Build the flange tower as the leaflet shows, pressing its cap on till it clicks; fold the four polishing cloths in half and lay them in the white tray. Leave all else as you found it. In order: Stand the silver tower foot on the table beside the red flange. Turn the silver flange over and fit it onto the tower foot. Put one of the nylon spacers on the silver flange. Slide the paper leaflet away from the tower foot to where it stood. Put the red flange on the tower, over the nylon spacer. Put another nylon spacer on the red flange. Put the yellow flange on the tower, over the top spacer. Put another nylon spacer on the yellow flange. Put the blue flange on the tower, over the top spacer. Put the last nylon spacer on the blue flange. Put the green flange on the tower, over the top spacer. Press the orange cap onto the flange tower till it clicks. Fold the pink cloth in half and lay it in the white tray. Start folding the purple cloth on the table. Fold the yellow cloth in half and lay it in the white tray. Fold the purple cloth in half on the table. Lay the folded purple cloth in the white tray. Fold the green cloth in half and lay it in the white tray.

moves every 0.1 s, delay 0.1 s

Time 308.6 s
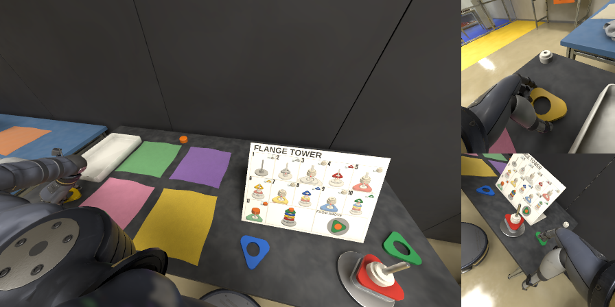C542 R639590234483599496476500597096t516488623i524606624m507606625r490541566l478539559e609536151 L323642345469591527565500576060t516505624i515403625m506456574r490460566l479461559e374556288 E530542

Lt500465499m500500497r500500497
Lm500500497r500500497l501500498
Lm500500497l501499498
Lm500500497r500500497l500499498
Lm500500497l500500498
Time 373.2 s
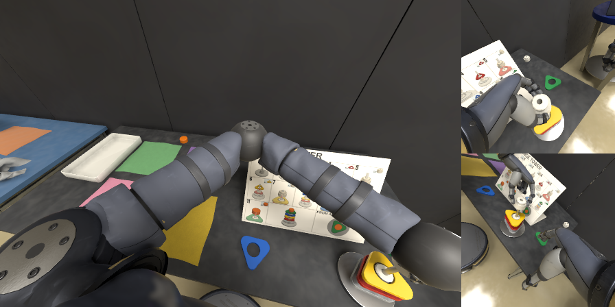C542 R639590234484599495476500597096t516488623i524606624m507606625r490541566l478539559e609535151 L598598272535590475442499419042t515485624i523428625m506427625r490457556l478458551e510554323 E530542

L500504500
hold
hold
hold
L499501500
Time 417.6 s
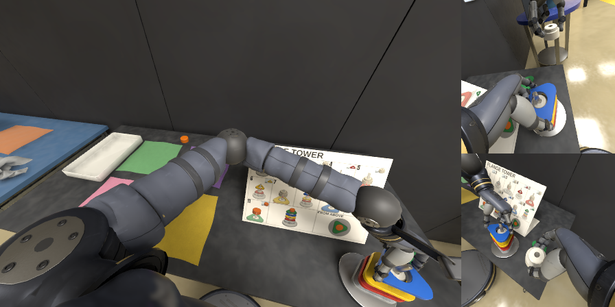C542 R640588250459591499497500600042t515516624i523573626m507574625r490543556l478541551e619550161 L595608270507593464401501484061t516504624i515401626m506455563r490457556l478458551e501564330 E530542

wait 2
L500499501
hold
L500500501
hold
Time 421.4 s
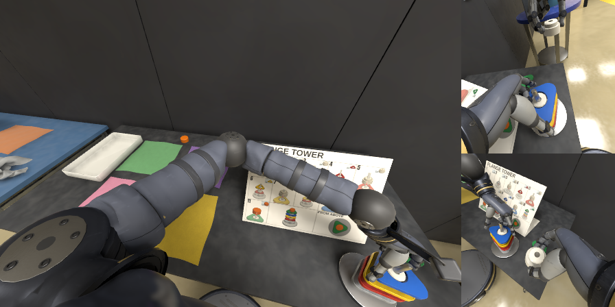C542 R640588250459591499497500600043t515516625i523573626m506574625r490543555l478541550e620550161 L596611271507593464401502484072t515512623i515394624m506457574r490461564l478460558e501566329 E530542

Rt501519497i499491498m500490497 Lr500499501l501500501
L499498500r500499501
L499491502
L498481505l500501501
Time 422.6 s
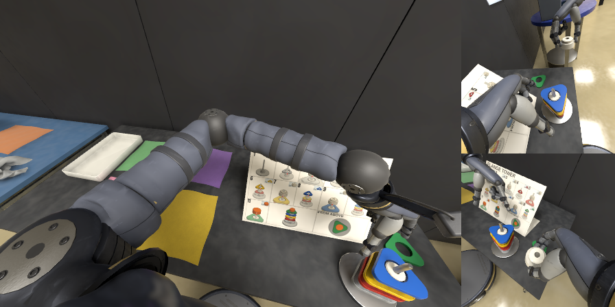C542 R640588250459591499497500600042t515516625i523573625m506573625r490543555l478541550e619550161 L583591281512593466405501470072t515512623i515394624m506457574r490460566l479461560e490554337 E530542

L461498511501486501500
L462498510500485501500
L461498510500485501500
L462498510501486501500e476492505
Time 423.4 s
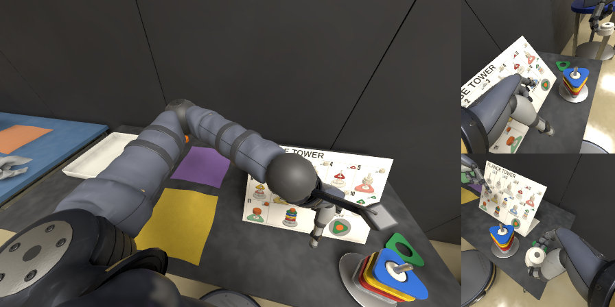C542 R640588250459591499497500600042t515516625i523573625m506573625r490543555l478541550e620550161 L555589289522594473422500437072t515512623i515394624m506457574r490460566l479461560e469550344 E530542

L500500500
hold
R498499501
R492500504
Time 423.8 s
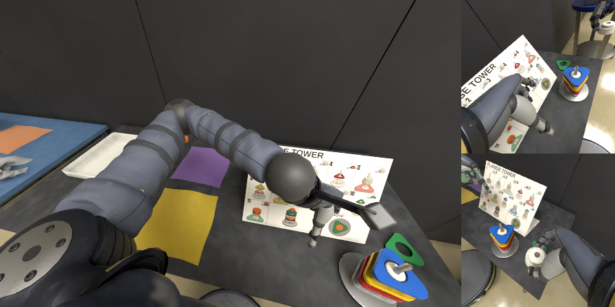C542 R640588250459591499497500600042t515516625i523573625m506573625r490543555l478541550e620550161 L555589289521594473422500438072t515512623i515394624m506457574r490460566l479461560e468550344 E530542

R485501507
R477502511
R471502515
R468502516
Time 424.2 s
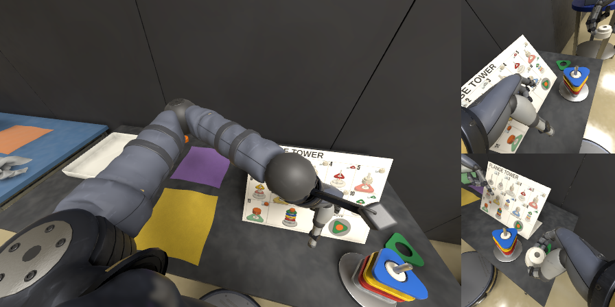C542 R632589254459591499497500600042t515516625i523573625m506573625r490543555l478541550e619550161 L555589289521594473422500438072t515512623i515394624m506457574r490460566l479461560e468550344 E530542

R468503516
R468503516501501499500
R468503516
R468502516
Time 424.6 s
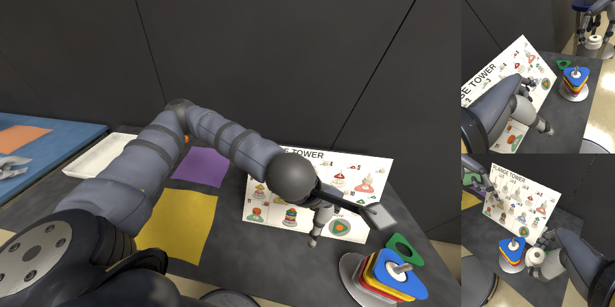C542 R618590261460592499497500600042t515516625i523573625m506573625r490543555l478541550e620550161 L555589289521594473422500438072t515512623i515394624m506457574r490460566l479461560e468550344 E530542

R470502515
R477502512
R485501508
R492500503
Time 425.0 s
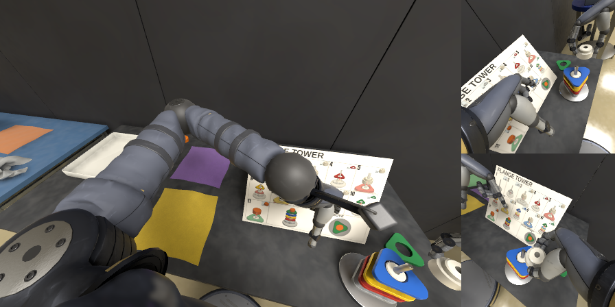C542 R607591267460592499497500600042t515516625i523573625m506573625r490543555l478541550e621551164 L555589289521594473422500438072t515512623i515394624m506457574r490460566l479461560e468550344 E530542

hold
hold
R500500500
R499500501
R495501503
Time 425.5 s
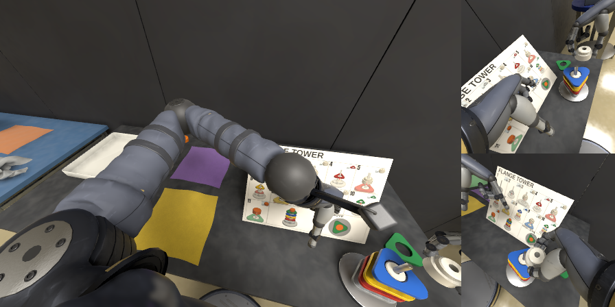C542 R606591268460592500498499600042t515516625i523573625m506573625r490543555l478541550e622552165 L555589289521594473422500438072t515512623i515394624m506457574r490460566l479461560e468550344 E530542

R490503504
R488504505
R487504505499500500500
R487503505
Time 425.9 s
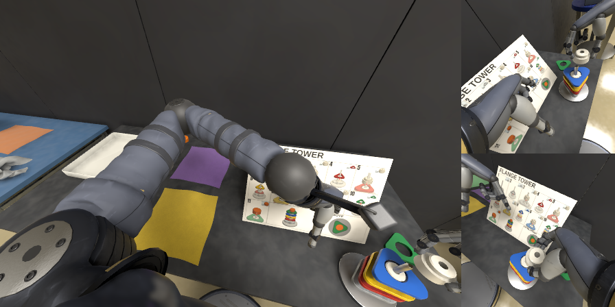C542 R602592270460592500498499600042t515516625i523573625m506573625r490543555l478541550e623553166 L555589289521594473422500438072t515512623i515394624m506457574r490460566l479461560e468550344 E530542

R489503505
R493502503
hold
hold
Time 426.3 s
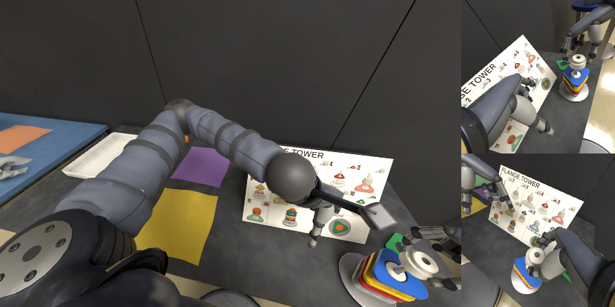C542 R598594271460592499497500600042t515516625i523573625m506573625r490543555l478541550e624554168 L555589289521594473422500438072t515512623i515394624m506457574r490460566l479461560e468550344 E530542

Rt500519497m500491498
R500501500
R500503500
R500505500
R500505500
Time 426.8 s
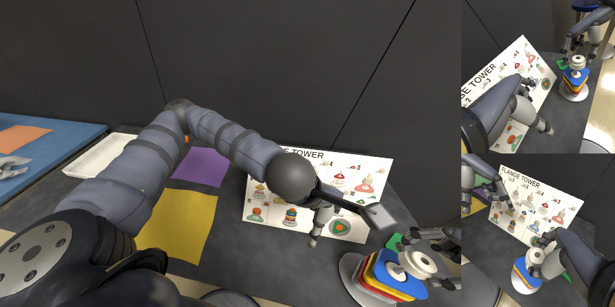C542 R598594271460592499498500600042t514516624i523573625m506574625r490543555l478541550e624554168 L555589289521594473422500438072t515512623i515394624m506457574r490460566l479461560e468550344 E530542

R500504500
R500504500
R500504500
R500504500
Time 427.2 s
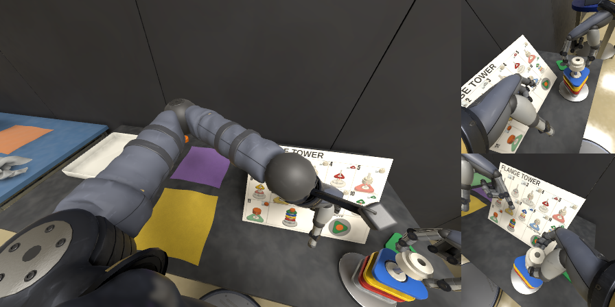C542 R598597271460592499497500600042t514516624i523573625m506574625r490543555l478541550e624554168 L555589289521594473422500438072t515512623i515394624m506457574r490460566l479461560e468550344 E530542

R500504500
R500504500
hold
R499501500
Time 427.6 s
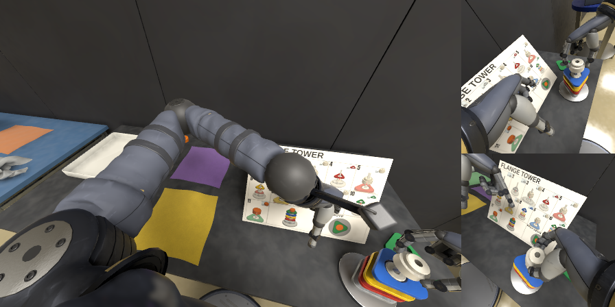C542 R598598272460592499498500600042t514516624i523573625m506574625r490543555l478541550e624554168 L555589289521594473422500438072t515512623i515394624m506457574r490460566l479461560e468550344 E530542

hold
hold
Rt502519497m500490497
R500502500
R500504500
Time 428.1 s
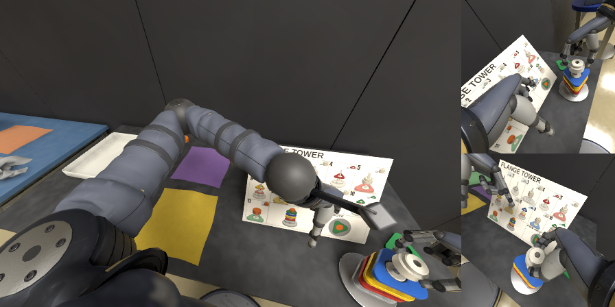C542 R598599272460592499498500600042t514516624i523573625m506574625r490543555l478541550e624554168 L555589289521594473422500438072t515512623i515394624m506457574r490460566l479461560e468550344 E530542

R500505500
R500505500
R500505500
R500505500
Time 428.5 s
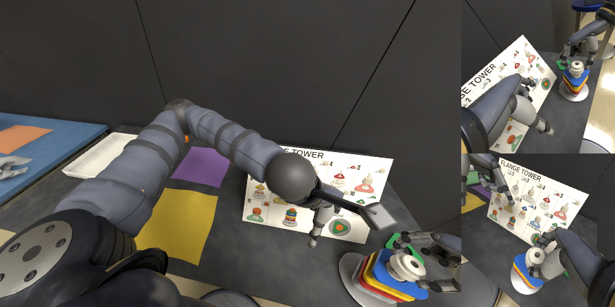C542 R598601272460592499498500600042t515516624i523573625m506574625r490543555l478541550e624554168 L555589289521594473422500438072t515512623i515394624m506457574r490460566l479461560e468550344 E530542

R500505500
R500505500
R500505500
R500505499
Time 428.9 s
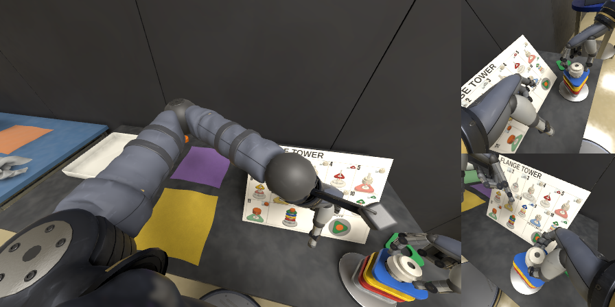C542 R598603272460592499498500600042t515516624i523573625m506574625r490543555l478541550e624555169 L555589289521594473422500438072t515512623i515394624m506457574r490460566l479461560e468550344 E530542

R500505499
R500505500
R500504500
R499502500
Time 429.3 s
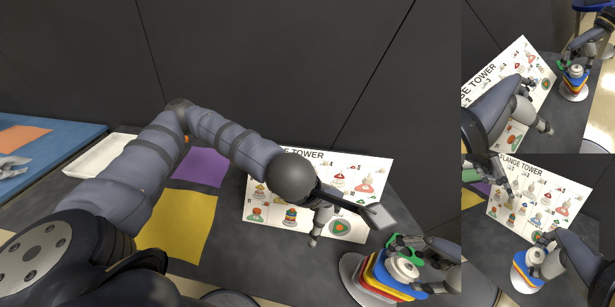C542 R598606271460592499498500600042t515516624i523573625m506574625r490543555l478541550e624555169 L555589289521594473422500438072t515512623i515394624m506457574r490460566l479461560e468550344 E530542

R499502500
R500502500
R500502500t503519496
R500502500
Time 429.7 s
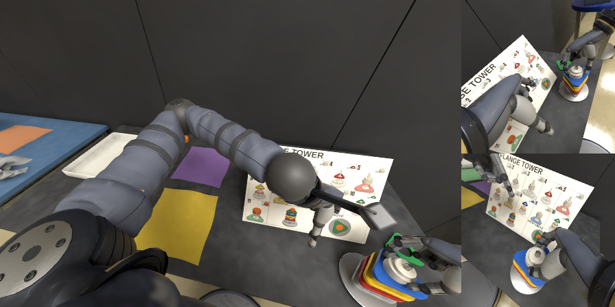C542 R598607271460592499498500600042t515516624i523573625m506574625r490543555l478541550e624555169 L555589289521594473422500438072t515512623i515394624m506457574r490460566l479461560e468550344 E530542

R500502500
R500503500
Rt501518497
R500504500
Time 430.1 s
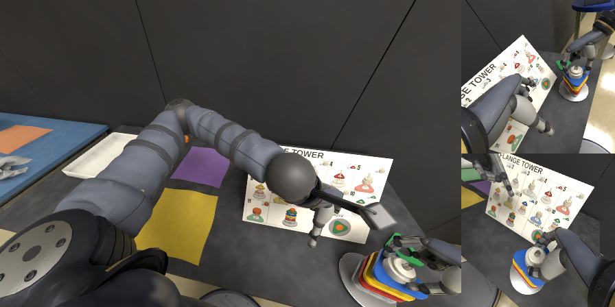C542 R598607272460592499498500600042t516516624i523573625m507573625r490543555l478541550e624555169 L555589289521594473422500438072t515512623i515394624m506457574r490460566l479461560e468550344 E530542

hold
R500500500
hold
hold
Rt499519497m500491498
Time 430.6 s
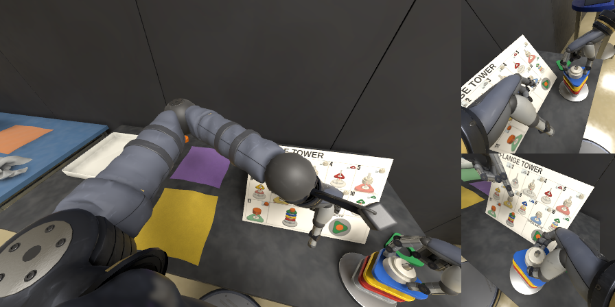C542 R598607272460592499498500600042t517515624i523573625m507573625r490543555l478541550e624555169 L555589289521594473422500438072t515512623i515394624m506457574r490460566l479461560e468550344 E530542

hold
hold
Ri499493499m500495499
Rt500514499i499498501m499493497
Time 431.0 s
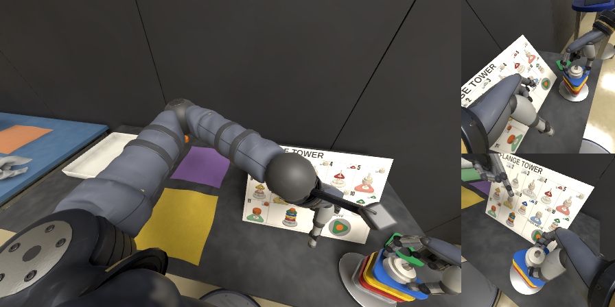C542 R598607272460592499498500600042t515515624i523573625m507573625r490543555l478541550e624555169 L555589289521594473422500438072t515512623i515394624m506457574r490460566l479461560e468550344 E530542

Rt500500502i499511503m498482487r500499502l500500501
Rt500488502i496521501m498469467r500498504l501499502
Rt499477499i495529498m500472458r500498507l501498505
Rt499482498i495519497m501475456r500498508l501498507
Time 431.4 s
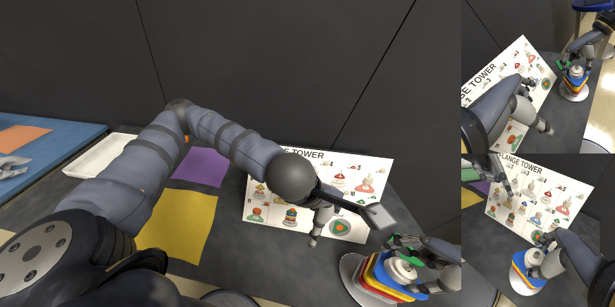C542 R598607272460592499498500600055t517506626i521588628m505564614r490542558l478541552e624555169 L555589289521594473422500438072t515512623i515394624m506457574r490460566l479461560e468550344 E530542

Rt499485497i495512497
Rt500492498r500499503
Rr500500502l500500502
hold
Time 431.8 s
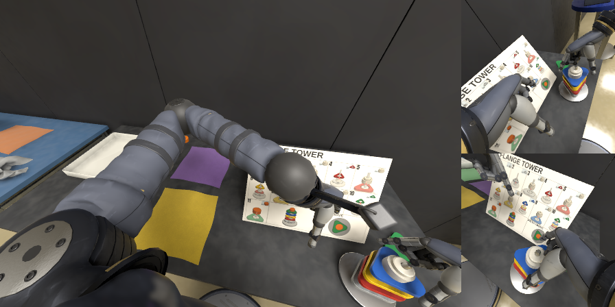C542 R598607272460592499498500600070t515488623i515604624m506543575r490540565l479539558e624555170 L555589289521594473422500438072t515512623i515394624m506457574r490460566l479461560e468550345 E530542

Ri500501500
hold
hold
R507495499
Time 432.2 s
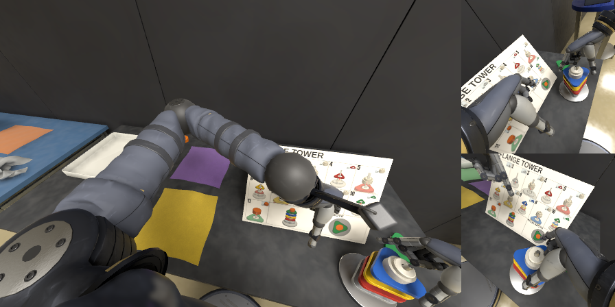C542 R598607272460592499498500600071t515488623i515605624m506543575r490540566l478539559e624555169 L555589289521594473422500438072t515512623i515394624m506457574r490460566l479461560e468550344 E530542

R515490500
R524486501
R529485502500501500500
R532491506500506499500
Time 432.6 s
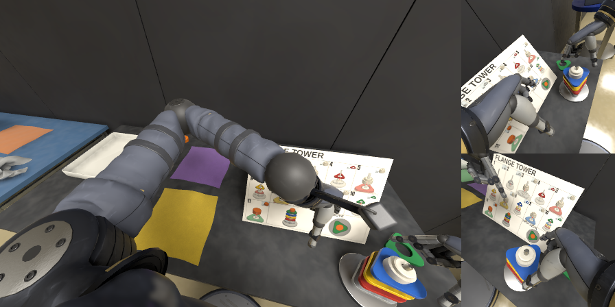C542 R606603272460592499498500600071t515488623i515605624m506543575r490540566l478539559e624555169 L555589289521594473422500438072t515512623i515394624m506457574r490460566l479461560e468550344 E530542

R532497510499511498500
R532502513499513497500
R532504515500514497500
R531506515500515497500
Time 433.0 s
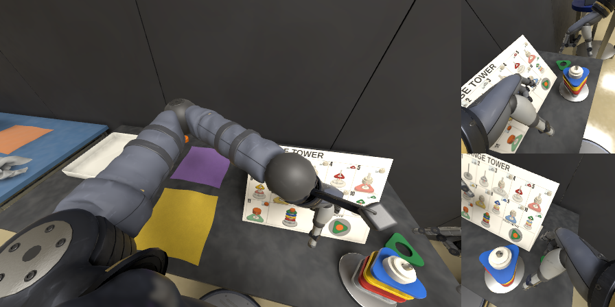C542 R620602276463593504514501599071t515488623i515605624m506543575r490540566l478539559e625556171 L555589289521594473422500438072t515512623i515394624m506457574r490460566l479461560e468550344 E530542

R528510515500514497500
R523517516500511497500
R519523517500509498500
R516527518500508498500
